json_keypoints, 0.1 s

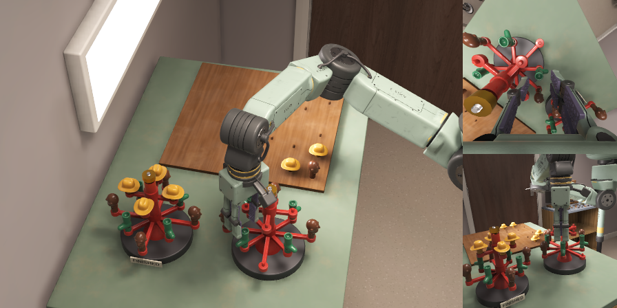R 646 300 148, 1 1 -100, 53 85 1, 40. Base. Camera 300 1208 1320, 26 -65 -71, -93 -36 -2
{"arm": {"points": [644.8, 298.5, 267.5, 630.3, 274.6, 147.1, 661.7, 325.1, 148.0]}, "base": [0.0, 0.0, 0.000]}

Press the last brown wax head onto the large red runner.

{"arm": {"points": [656.7, 275.3, 305.5, 643.0, 250.8, 185.1, 672.7, 302.4, 186.0]}, "base": [-0.1, -0.1, 0.000]}
